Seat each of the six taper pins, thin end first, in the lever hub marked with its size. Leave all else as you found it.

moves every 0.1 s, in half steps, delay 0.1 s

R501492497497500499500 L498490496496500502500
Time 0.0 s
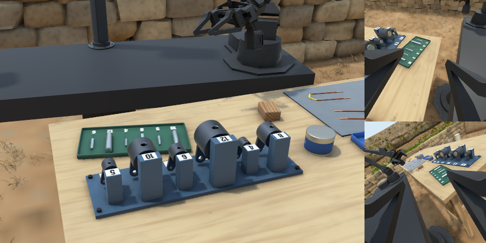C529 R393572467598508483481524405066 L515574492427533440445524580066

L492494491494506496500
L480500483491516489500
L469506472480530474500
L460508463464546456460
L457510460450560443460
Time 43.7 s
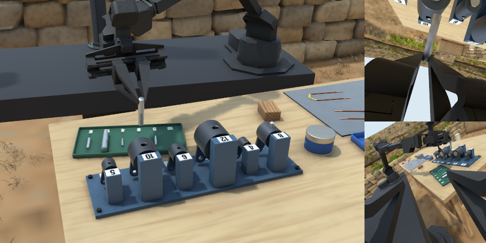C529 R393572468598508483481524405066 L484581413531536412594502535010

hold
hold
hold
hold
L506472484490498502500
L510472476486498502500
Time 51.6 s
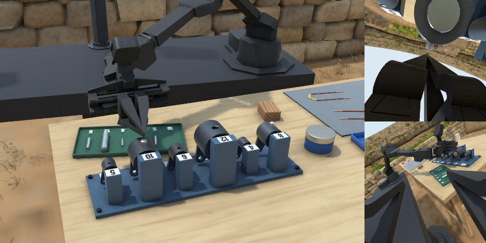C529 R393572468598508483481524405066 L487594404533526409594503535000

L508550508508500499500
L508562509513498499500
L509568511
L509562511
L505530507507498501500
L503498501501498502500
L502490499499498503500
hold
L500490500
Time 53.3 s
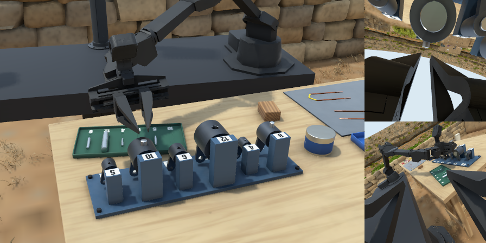C529 R393572468598508483481524405066 L484592410532529410595492531015

L444436552540530440500
L444448552548536430500
L445450549550544429500
L446452547553548430500
L447468544553554430500
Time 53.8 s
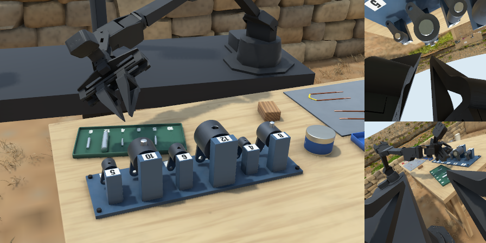C529 R393572468598508483481524405066 L475593421528547416577437491015

L451486543555558431500
L451494543554564434500
L451496543554570438500
L450500541551576441500
L451498538551580446500
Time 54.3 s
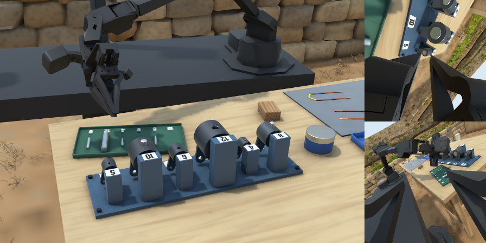C529 R393572468598508483481524405066 L467597429521567429520426436015

L454496535548582449500
L457498531545586453500
L459498531541590459500
L459500531539594464500
L459502531536596467500
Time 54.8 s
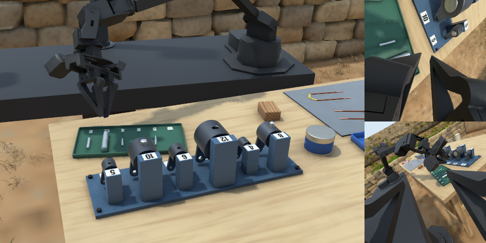C529 R393572468598508483481524405066 L459602437510583446449457425015

L460504528533598471500
L460506528531598476500
L462506527526594480500
L467506520521578487500
L472504516515560494500
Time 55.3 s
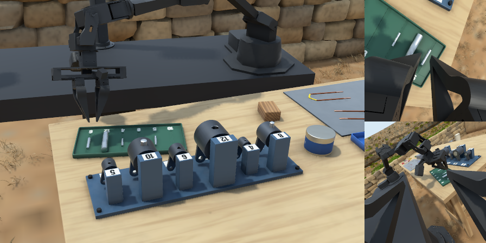C529 R393572468598508483481524405066 L452608445498594465405487471015

L476504510510540498500
L480502509504526500500
L484494503
L488486498
hold
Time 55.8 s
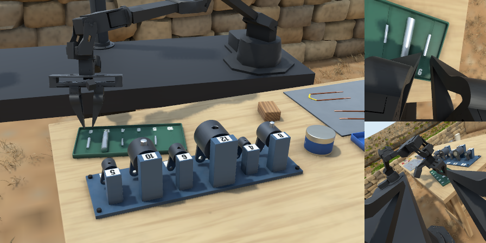C529 R393572468598508483481524405066 L449613447495596472401491489015

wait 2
L495496498496502500500
L497512499495502498500
L498522501
L494524502496500500500
L493516503
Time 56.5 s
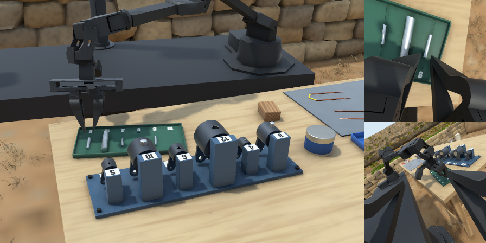C529 R393572468598508483481524405066 L450616447496596471401493490015

L492508501
hold
hold
hold
L494492500498500501485
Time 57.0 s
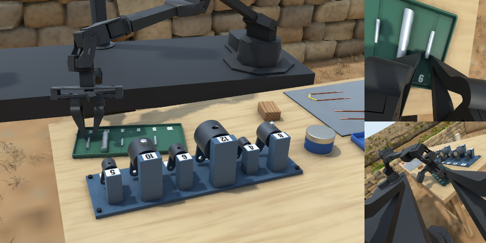C529 R393572468598508483481524405066 L449619447496595470401493490015

hold
L494492500
hold
hold
hold
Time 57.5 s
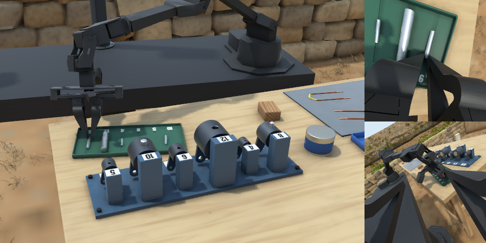C529 R393572468598508483481524405066 L449619447496595470401493490005

hold
hold
L493460499496500506500
L494430496493498509500
L505408487489492511500
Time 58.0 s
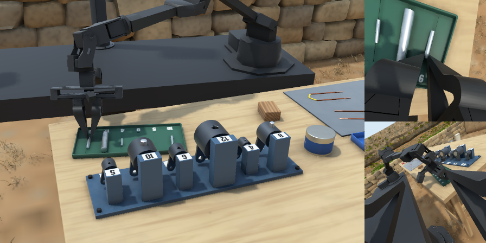C529 R393572468598508483481524405066 L450619447497595470401493490005

L518390475485482515500
L532382463477460518500
L546390455473438522500
L557398450468418527500
L560404451462408533500
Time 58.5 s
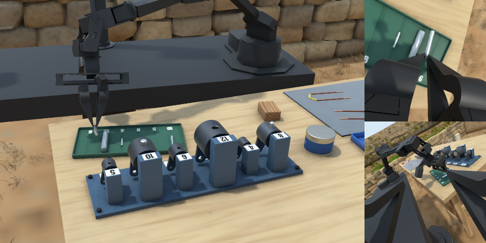C529 R393572468598508483481524405066 L456608443500592460410483461005

L561408450458404539500
L560410453453404544500
L560414453451406549500
L560416453449410554500
L560418453445414560500
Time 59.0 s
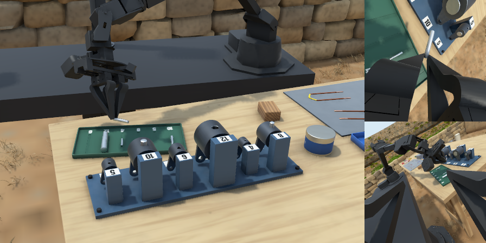C529 R393572468598508483481524405066 L468601435512580441463448423005

L563418454445418565500
L563420454445422569500
L563420454444428574500
L562424452444432578500
L563426454443438581500
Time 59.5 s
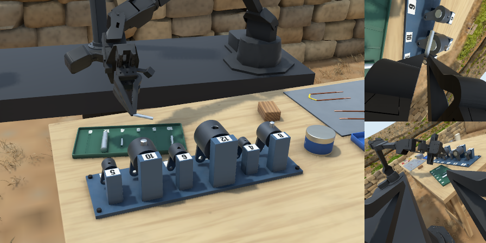C529 R393572468598508483481524405066 L480595427518563424536424446005

L563428454444442584500
L563428454444448589500
L563430454448452592500
L565432453449456595500
L564436456455462593500
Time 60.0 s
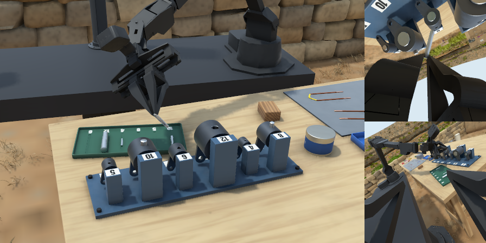C529 R393572468598508483481524405066 L492591419518546413589455494005

L560444457459468587500
L550464464469474570500
L539482468478482551500
L525484472485488532500
L513484475489494520500
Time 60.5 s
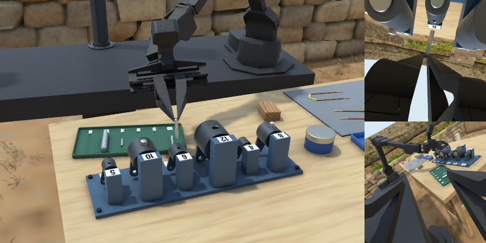C529 R393572468598508483481524405066 L501590413515538409599501517005

hold
L500478485
hold
hold
hold
L498474490
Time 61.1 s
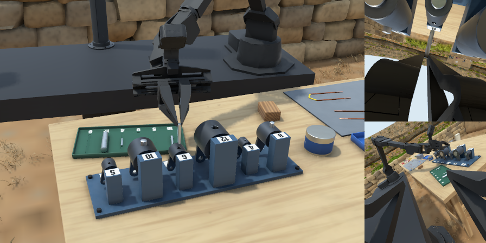C529 R393572468598508483481524405066 L502591411515538409598504518005

L498478490
L498480490
L498480490
L498478490
hold
hold
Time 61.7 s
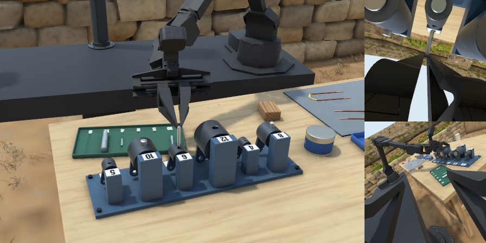C529 R393572468598508483481524405066 L502593411515538409598504518005

hold
L497480493495498504500
L498484494
L498486496
L498486496497498503500
L498486496497500499500
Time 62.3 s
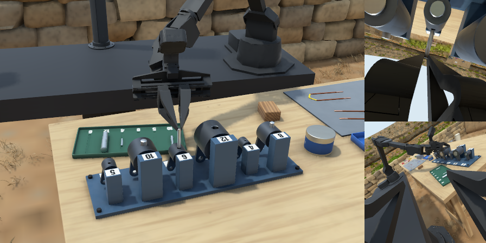C529 R393572468598508483481524405066 L502594411516538409598505519005

L498488496498502494500
L496486495497502499500
L498488494497498503500
L498488496497498503500
L498486494496500502500
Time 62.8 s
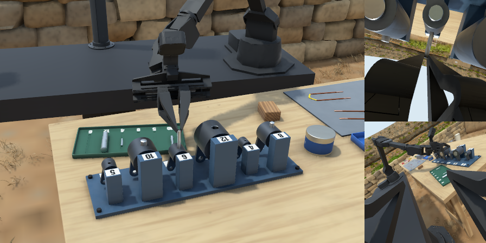C529 R393572468598508483481524405066 L502595411516539409598504519005

L498482494
hold
hold
L500492496
L501504497496498502500
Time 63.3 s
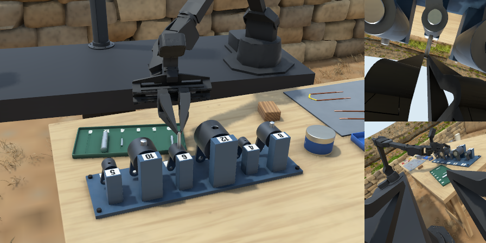C529 R393572468598508483481524405066 L502596411516539409598504519005

L503514497
L504520498
L502520499500500500500
L503522503502500499500
L502530506506500500500
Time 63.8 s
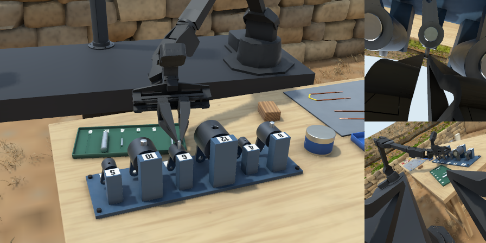C529 R393572468598508483481524405066 L502601411516539409598504519005

L504538509508498499500
L505540511
L505538511509498501500
hold
L506526508507498501500
L503498501501498502500
L500466494493498505500
L498450490492498506500
L497438488488500507500
L497436488
L497436488487500505500
